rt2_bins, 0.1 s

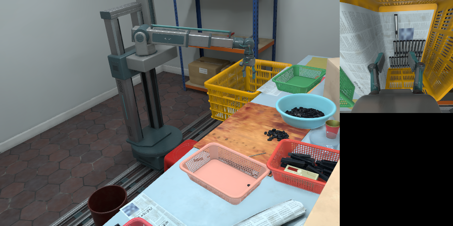R 654 368 769, 0 0 -100, -100 0 0, 60. Base. Camera 1670 -1429 1629, -63 61 -47, 74 66 -12

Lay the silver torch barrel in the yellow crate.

1 128 128 128 128 128 128 96 128 128 128
